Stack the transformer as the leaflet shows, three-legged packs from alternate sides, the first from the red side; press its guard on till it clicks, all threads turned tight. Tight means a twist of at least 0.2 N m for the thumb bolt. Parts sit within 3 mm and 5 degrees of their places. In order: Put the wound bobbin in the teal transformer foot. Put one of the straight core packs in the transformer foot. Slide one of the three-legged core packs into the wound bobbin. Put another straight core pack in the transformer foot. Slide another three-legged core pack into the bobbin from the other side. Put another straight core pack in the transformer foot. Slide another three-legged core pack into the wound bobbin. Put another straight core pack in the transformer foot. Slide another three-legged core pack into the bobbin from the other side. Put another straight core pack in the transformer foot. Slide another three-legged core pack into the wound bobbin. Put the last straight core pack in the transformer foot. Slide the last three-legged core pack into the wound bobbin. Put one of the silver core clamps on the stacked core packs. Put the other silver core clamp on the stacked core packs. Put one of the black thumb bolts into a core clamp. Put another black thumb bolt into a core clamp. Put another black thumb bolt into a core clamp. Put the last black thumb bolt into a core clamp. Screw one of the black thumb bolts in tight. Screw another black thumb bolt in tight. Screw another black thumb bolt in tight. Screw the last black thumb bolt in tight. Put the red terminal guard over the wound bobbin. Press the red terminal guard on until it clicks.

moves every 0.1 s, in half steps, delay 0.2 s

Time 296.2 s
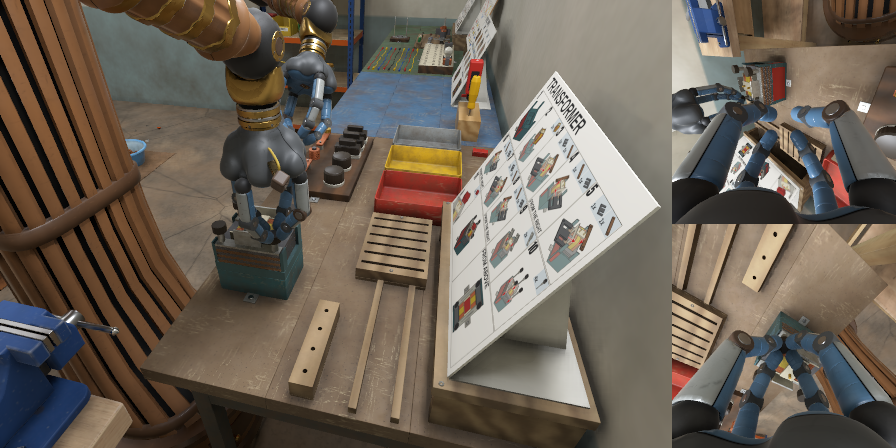C535 R475597383500600500414500551014t500483678i517500678m500516678r484500678e434479300 L480585454483571432444550566035t500528679i527500679m500472679r472500678e444527594

R496504499500598500500i493501497
R497504497500598500500m499494497e489534490
R497504497501596498500
R496504499501596498500e488536492
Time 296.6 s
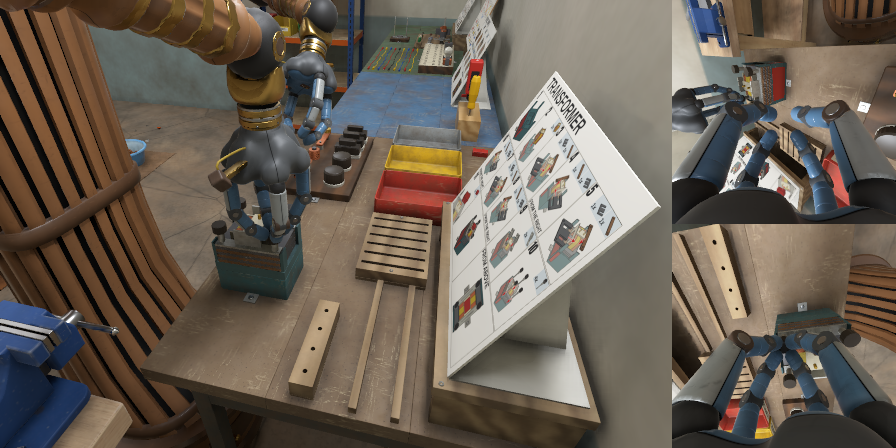C535 R475597383500600500469500595013t500483678i517499678m500516678r484500678e432485298 L480585454483571432444550566035t500528679i527500679m500472679r472500678e444527594

R496504499500598500500t500503499r505499498
R498504499500598500500e491536495
R496504499500596500500
R496504499500596500500e489534494
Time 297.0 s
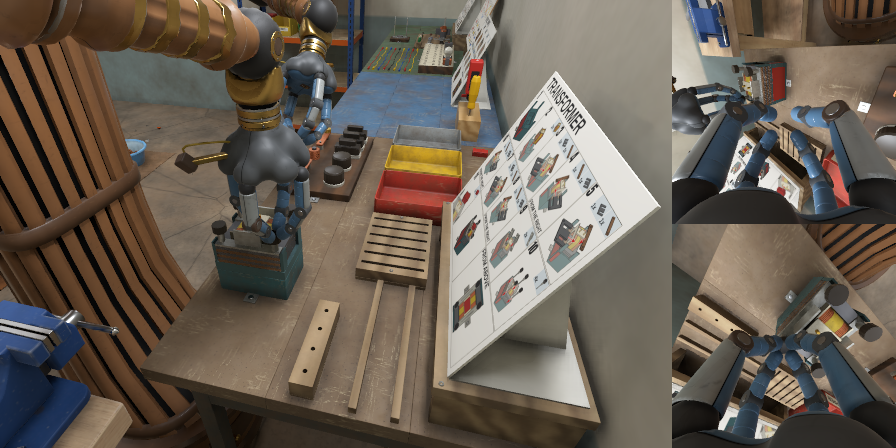C535 R475597383500600500541500591013t500483678i517500678m500516678r484500678e429492296 L480585454483571432444550566035t500528679i527500679m500472679r472500678e444527594

R496504499500596500500
R496504499500596500500e490540499
R496504499500598500500
R496504499501598498500e487542500
